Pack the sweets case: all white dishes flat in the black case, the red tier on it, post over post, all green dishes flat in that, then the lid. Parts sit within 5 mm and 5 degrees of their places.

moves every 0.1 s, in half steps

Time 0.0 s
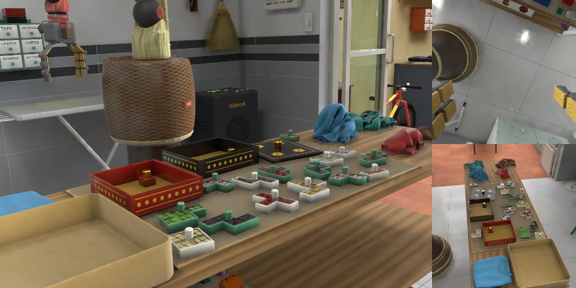C515 R377533608500600500453500411132e407387672

R500496502
B501497500
B505490500
B510479500
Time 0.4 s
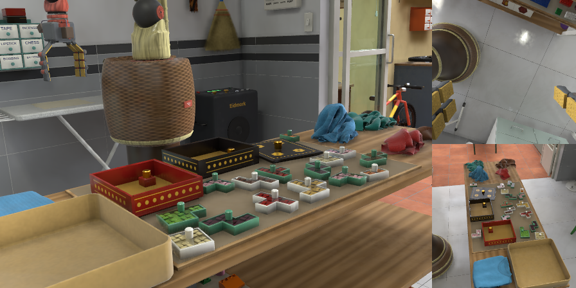C515 R377532606500600499453499411132e407387670

R499500496 B514468500
B518458500
B522450501
B525444501
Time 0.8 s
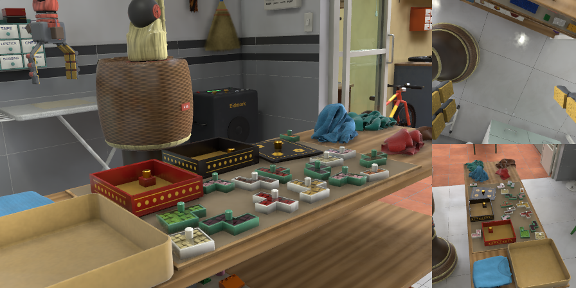C515 R375533585500600500454500411132e405387652

B527439500
B529436500
B529435501
B528437501
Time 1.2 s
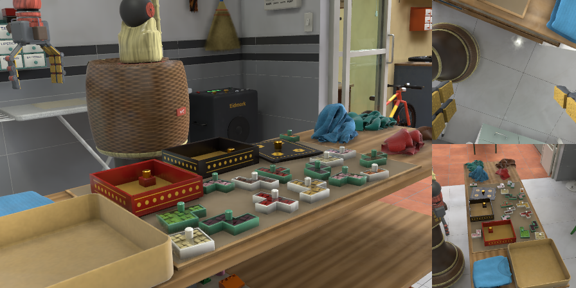C515 R374533557500600500454500411132e404387625

B526440500
B524446500
B521453500
B517462500
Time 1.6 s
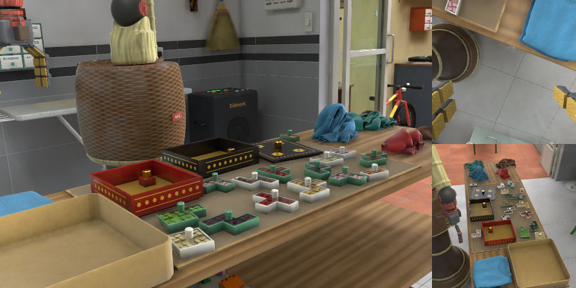C515 R372533533500600500454500411132e402387601

B513472500
R499496506 B508483501
hold
hold
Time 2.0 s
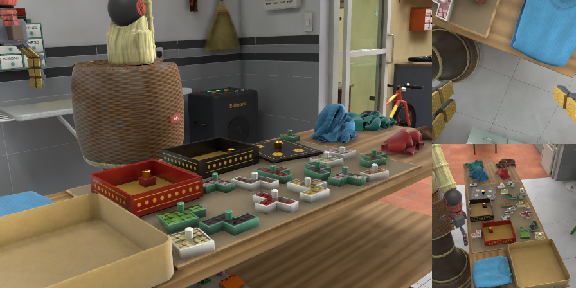C515 R372533527500600500454500411132e402387592

hold
hold
hold
hold
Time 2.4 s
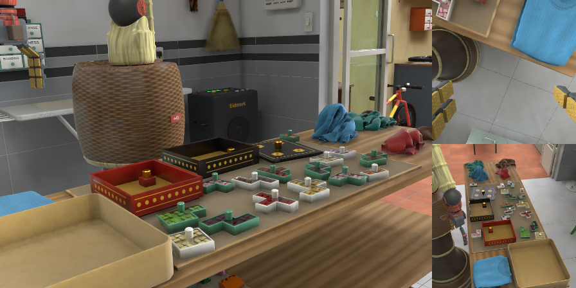C515 R372533527500600500454500411132e402387591

hold
hold
hold
R498502502
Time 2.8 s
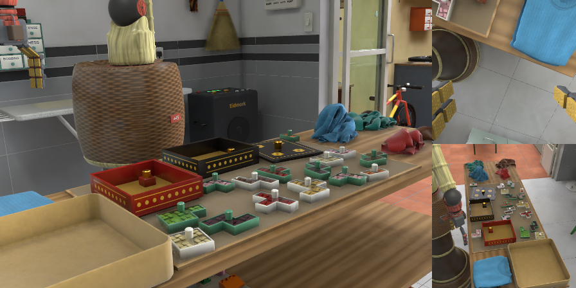C515 R372533527500600500454500411132e402387592

R498516500e497522494
R500532502e497538496
R501548504e497550494
R500550502e496550491
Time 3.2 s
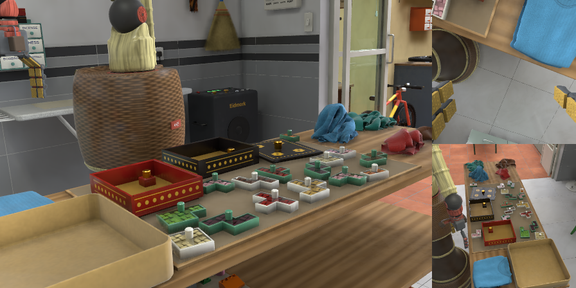C515 R372541527500600500454500411132e401393591

R501546504e497548493
R501540504e497544496
R499536504e500542498
R498536502e497544496
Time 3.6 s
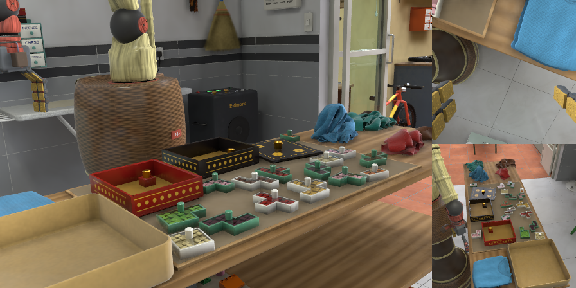C515 R372550527500600500454500411132e401402591

R500538502e497544496
R500538502e499544496
R500532502e500542500
R498518502e501532504
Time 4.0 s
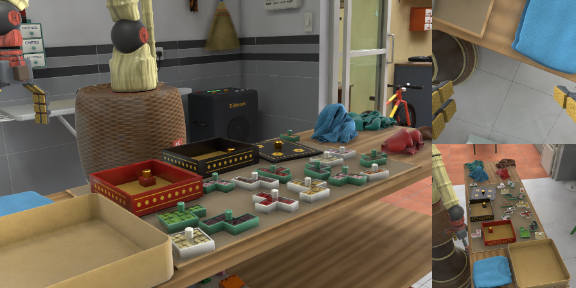C515 R372558527500600500454500411132e401411591

hold
hold
R500496502
hold
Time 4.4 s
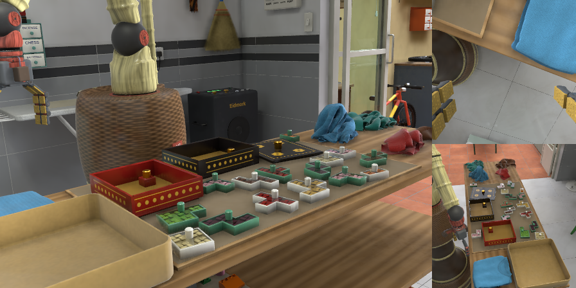C515 R372558527500600500454500411132e402412592

hold
R511498494500500500460
R526496485500500500460
R550496466500498500460
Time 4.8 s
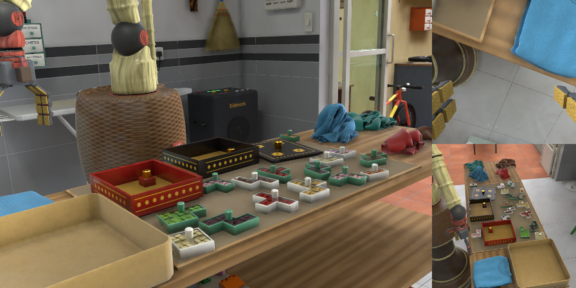C515 R375558525500600500454500411132e403412591

R571498448
R593498431500498500500
R605498421500496500460
R612496415498496498460
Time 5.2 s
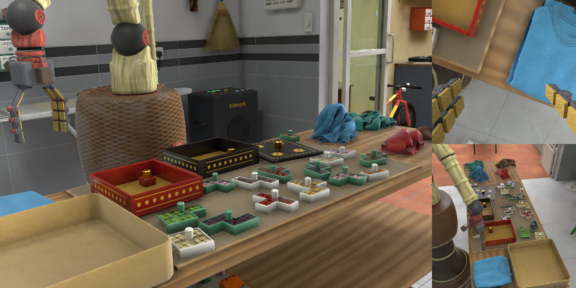C515 R395558510499600501456500410110e410415583

R612498417498496498460
R611498420498498498460
R611498420500498498460
R612496415499498496460
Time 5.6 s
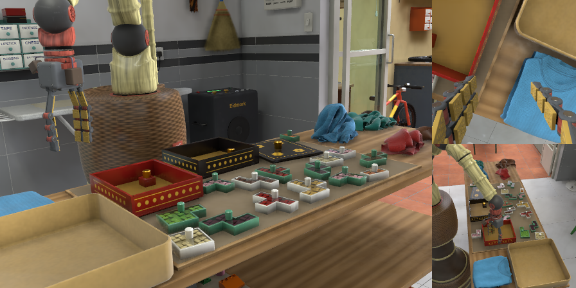C515 R418558493499600501457500410073e421421573

R612498415497496496460
R610498416498496498460
R611498420498496498467
R611502418
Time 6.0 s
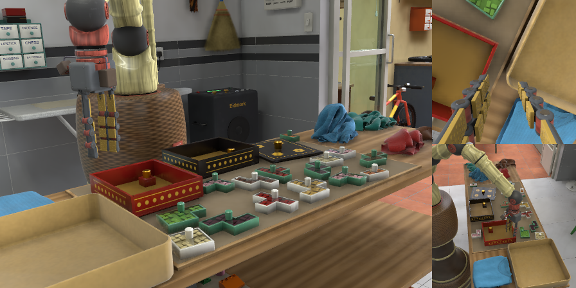C515 R441558475499600501459500409037e431429562

R611510418498498498500
R611530418498498498500
R611550418498496498500
R605564421
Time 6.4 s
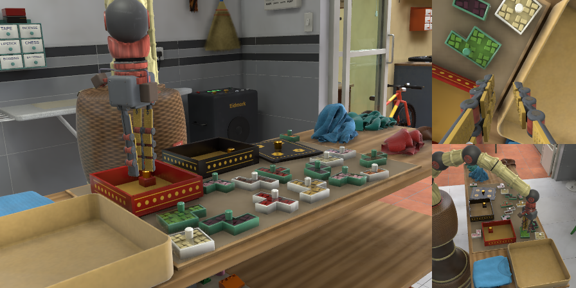C515 R464566458499600501461501408027e443446550

R601568424
R591566434497498496500
R581560442
R560542454498498498500
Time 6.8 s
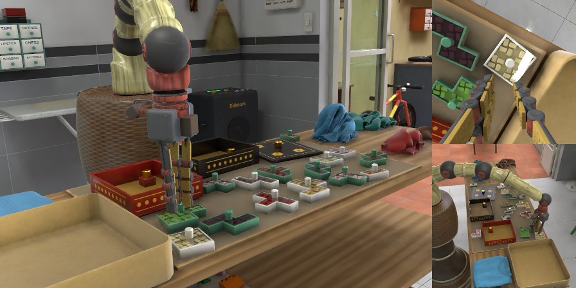C515 R483579444499600502462501408027e454472539

R541524470
R518508486
hold
R499496504
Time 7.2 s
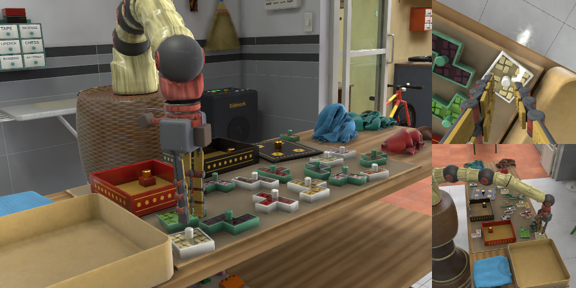C515 R487581440499600501462501407027e457483537

R499496504498500498500
hold
hold
hold
hold
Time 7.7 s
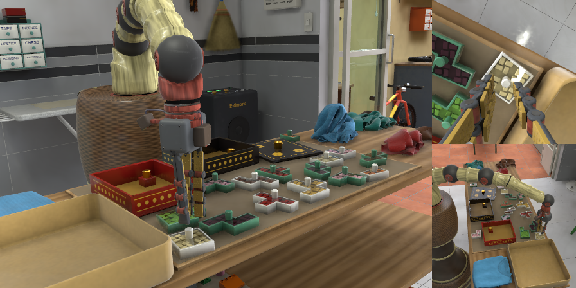C515 R487582440500600500462500407027e457483537

R497494505
R497492507
R497490507
hold
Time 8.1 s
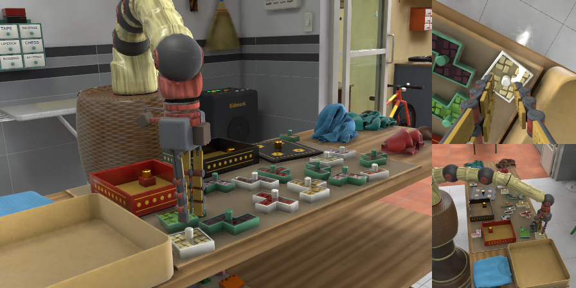C515 R487581440500600500462500407027e457482537

hold
hold
R496504503
R496512499500498500500
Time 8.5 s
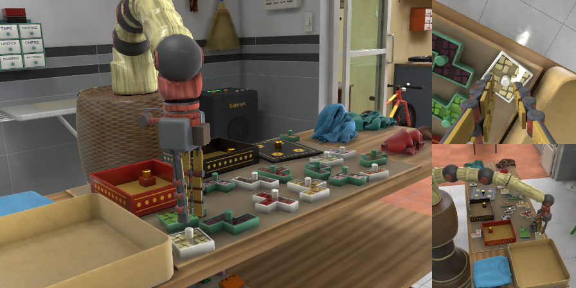C515 R486582440500600500462500407027e457482537

R498522498
R498526500
R499526504
R499518504
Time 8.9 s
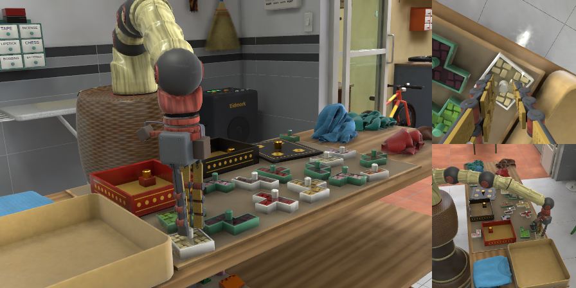C515 R486588439500600501463500407027e457488536

R499510504
R497504505
hold
hold
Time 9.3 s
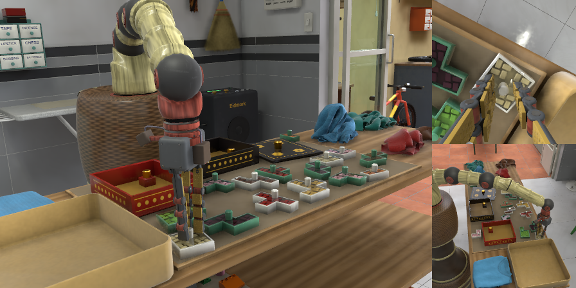C515 R486589439500600500463500407027e457490536

hold
R499496506500500500473
hold
hold
hold
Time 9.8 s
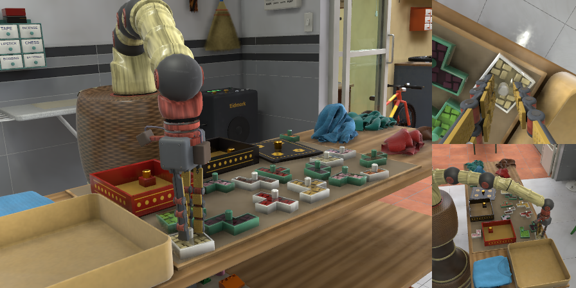C515 R486589439500600501463500407027e457490536

hold
hold
hold
hold
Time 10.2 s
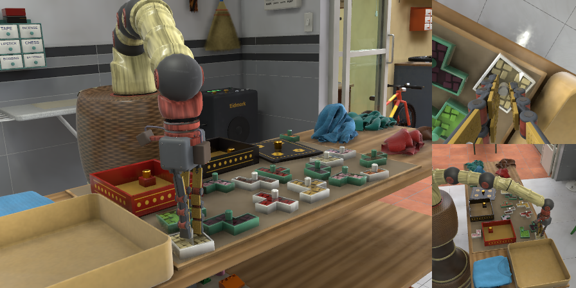C515 R486589439500600501463500407014e457490536

hold
hold
R499490504
R499480504
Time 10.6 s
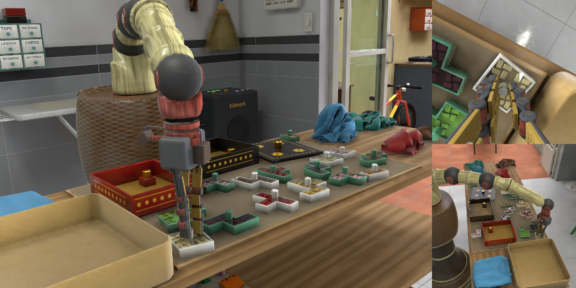C515 R486589439500600501463501407013e457490536

R499466504
R499452506
R497448507
R499452506
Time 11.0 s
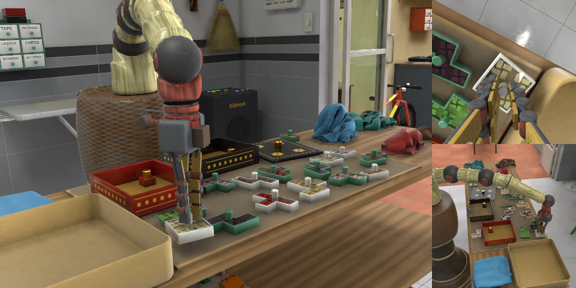C515 R486581439500600500463500407013e456484537

R499466504
R499482504
hold
hold
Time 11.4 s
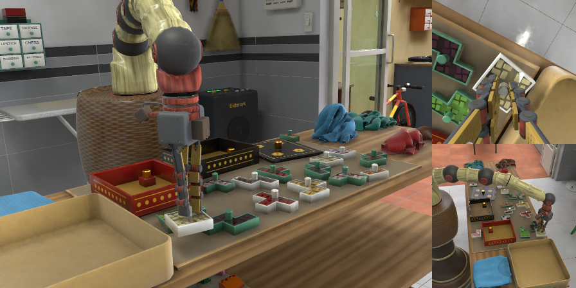C515 R486578439500600501463501407013e456483537

R498480509
R497466517500500500500
R495462540500498500500
R492472567
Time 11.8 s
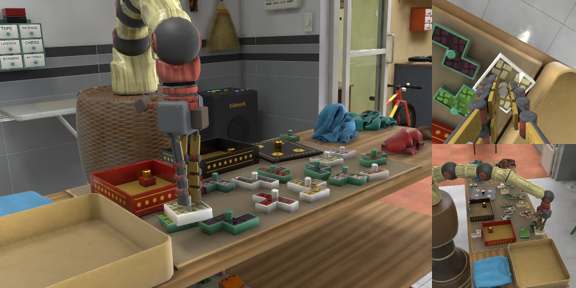C515 R486574444500600501464500407013e456475539

R489482594500496500500
R488488608500496500500
R487494623502494500500
R485494633502494502500
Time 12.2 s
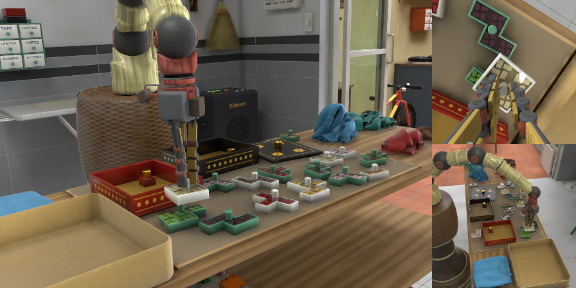C515 R483573467500600499467500406013e455451550

R483494644502494502500
R482494650502494500500
R482494650504494499500
R482494650504494501500
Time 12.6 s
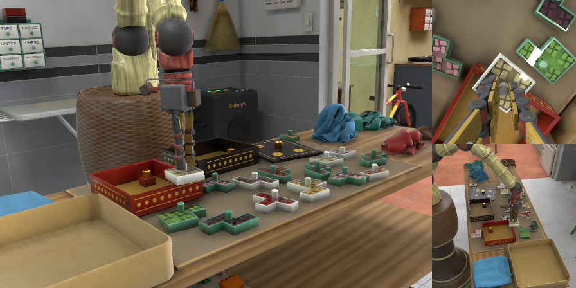C515 R480572497500600499471500404013e453433566

R483494648502494502500
R483494648502494502500
R483494648502494500500
R481496648502492500500
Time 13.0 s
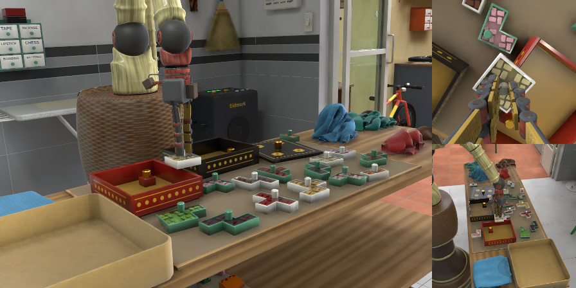C515 R476572527500600499475499403013e451421582

R482496650502492500500
R484496650502494502500
R485494645502494502500
R484496641504494499500
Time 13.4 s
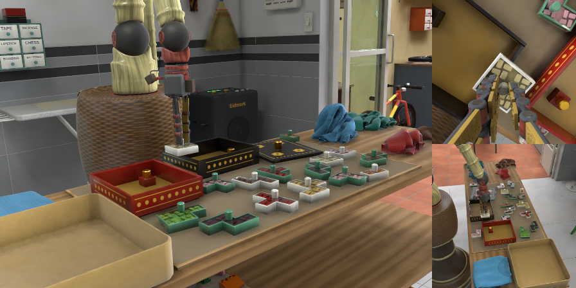C515 R473572557500600499480499402013e449413599

R485496625504494499500
R488496598
R494498562502498500500
R496504531502498500500
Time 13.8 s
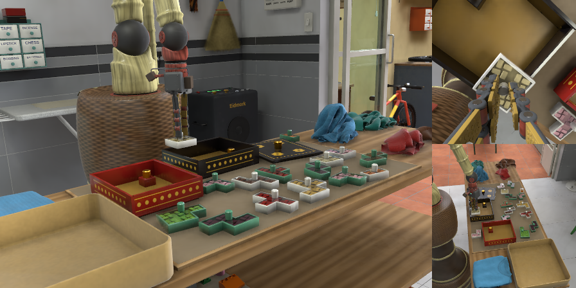C515 R471573575500600499482499402013e447409610

R498504511
hold
R500498500
hold
hold
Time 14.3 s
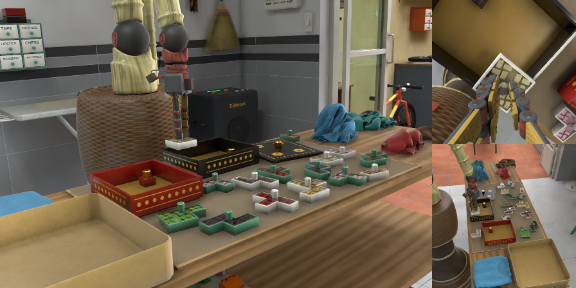C515 R471574575500600500483500401013e447409610

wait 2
R498498498
hold
R500498500
hold
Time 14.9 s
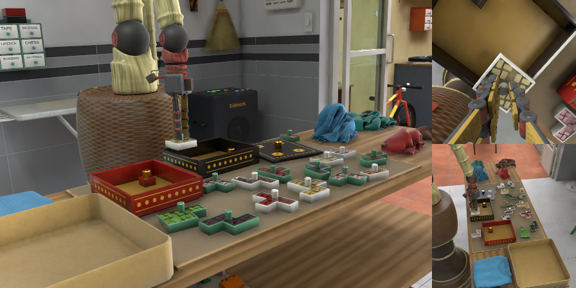C515 R471574575500600500483500401013e447409609

hold
R499500504
R500506508500498500500
R500516508
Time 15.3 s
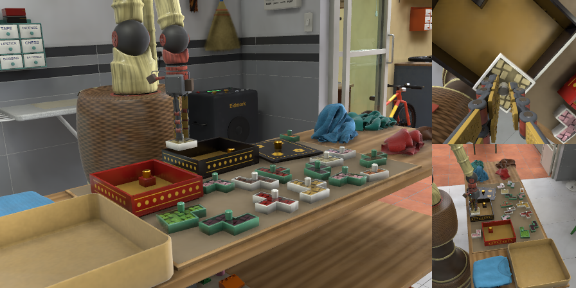C515 R471575576500600500483500401013e448410609

R499522504
R500526500
R498524500
R498520500
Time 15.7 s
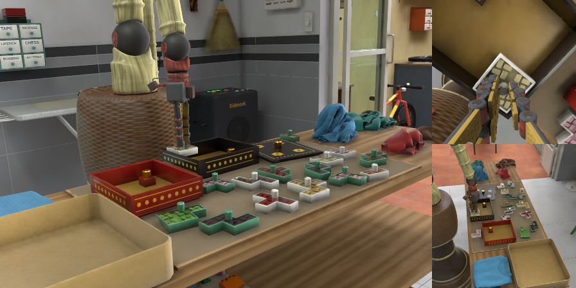C515 R471580576500600500484500401013e451413604

R498514500
R498514502
R498514502
R496514503
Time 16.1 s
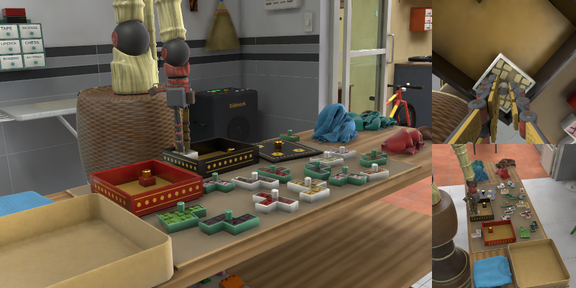C515 R471584576500600500484500401013e453416601

R494514501
R494512501
R496508501
R496506503
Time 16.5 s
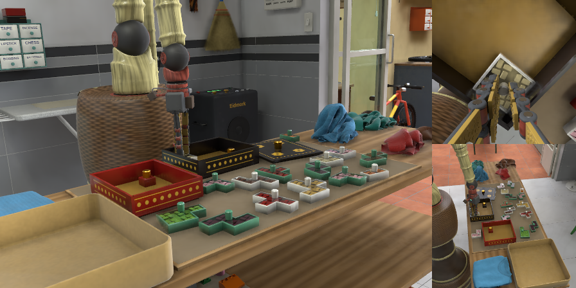C515 R470587576500600500484500401013e454418599

R498504502
hold
hold
R498500502500500500510
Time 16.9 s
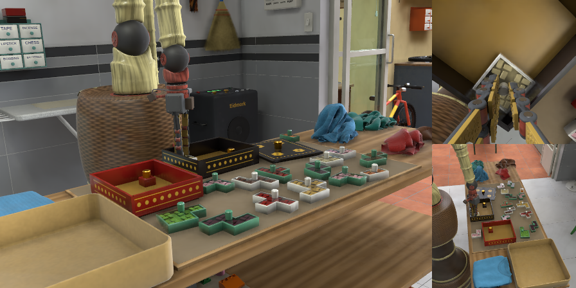C515 R470588576500600500484500401013e455419598

R498500502500500500506
hold
hold
hold
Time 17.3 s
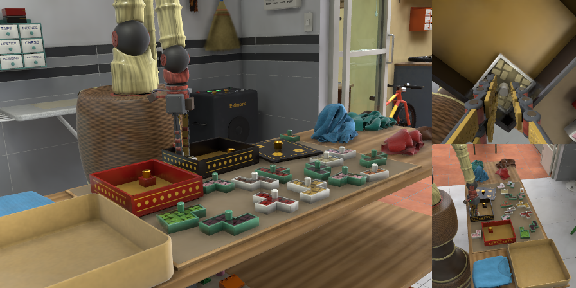C515 R470588576500600500484500401019e455419598

hold
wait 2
R500484500
R500470500500500500508
R498452498
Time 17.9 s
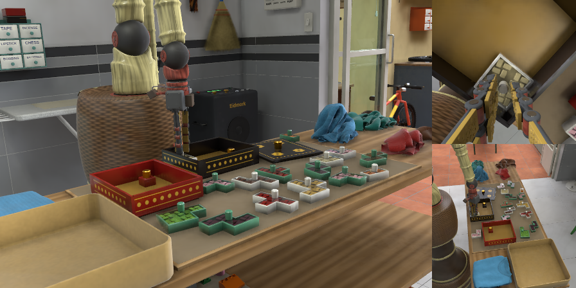C515 R470585576500600500484500401019e454417600

R491446496500502500500
R478458482500508500500
R459478465500514500500
R436492441500520500500
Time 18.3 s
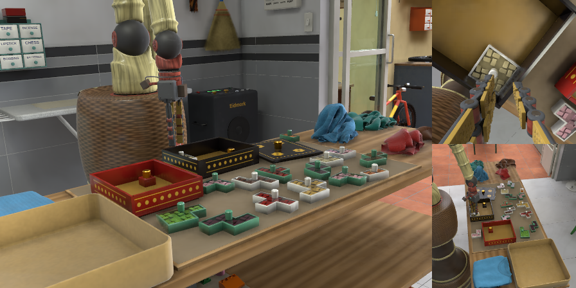C515 R465578571500600500477500403027e447412604

R414496423500526500500
R400498413500532502500
R395498410500534502500
R400498413498532502500
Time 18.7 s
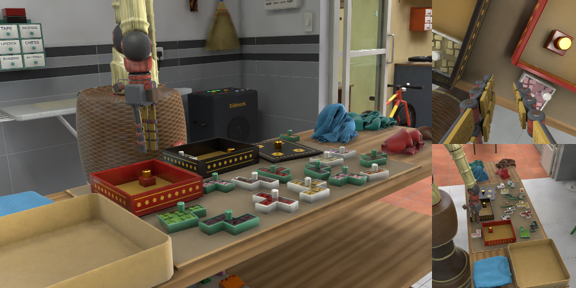C515 R445578553501600501457502410027e437413595

R409498420498528502500
R427500439499522504500
R449504459499516504500
R474510481
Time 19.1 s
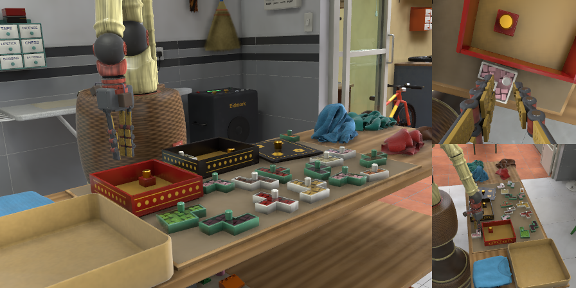C515 R432579541501600501444502417027e429416588

R490514492
hold
R498502502498500500500
hold
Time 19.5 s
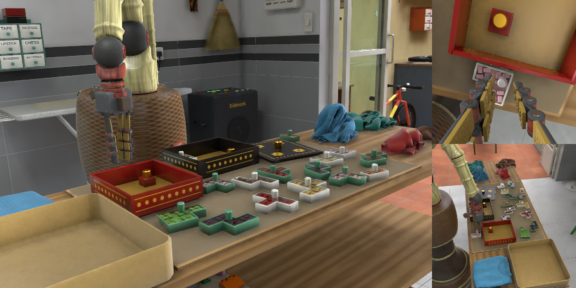C515 R432581541500600501444500417027e428418586

hold
R499506504
R498516509
R498526509
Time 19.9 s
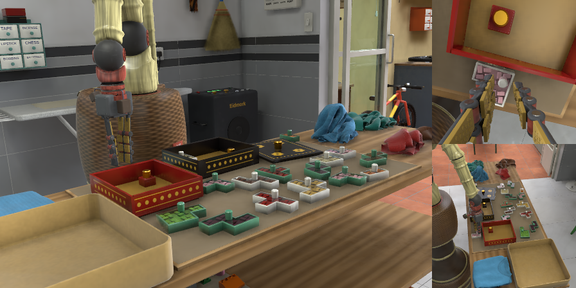C515 R431583541500600500444500417027e428419585

R499530506
R499528504
R498522502
R498514502
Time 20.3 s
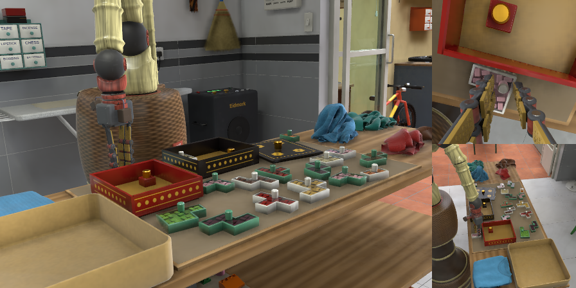C515 R431589541500600500444500417027e429423580

hold
R501500504
hold
R498498502500502500473
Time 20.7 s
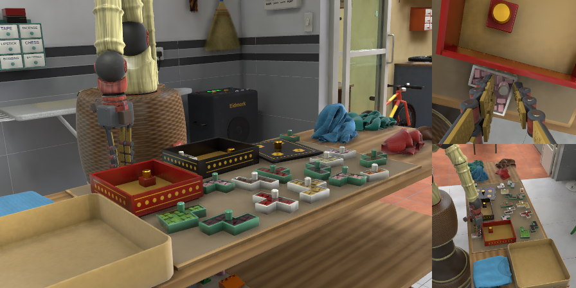C515 R431590542500600500444500417027e429424580

R498498502
hold
hold
hold
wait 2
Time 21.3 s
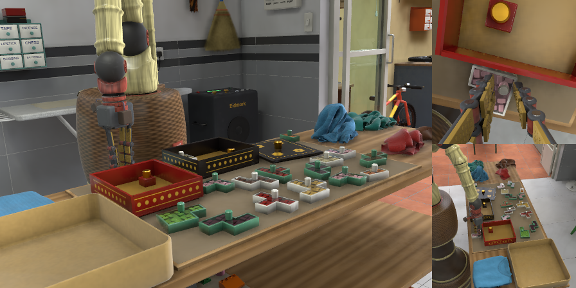C515 R431590542500600500443500418027e429424580

hold
hold
hold
hold
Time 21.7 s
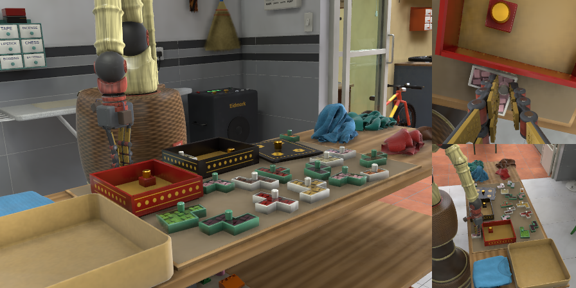C515 R431590542500600500443500418014e429424580

hold
R498496502
R498486502
R498476502
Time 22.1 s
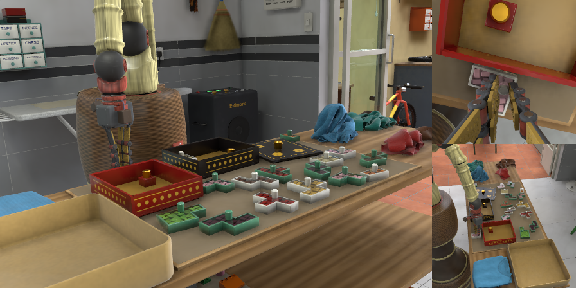C515 R431589542500600500443500418014e429424580

R500462502
R500452502
R500450500
R498460502
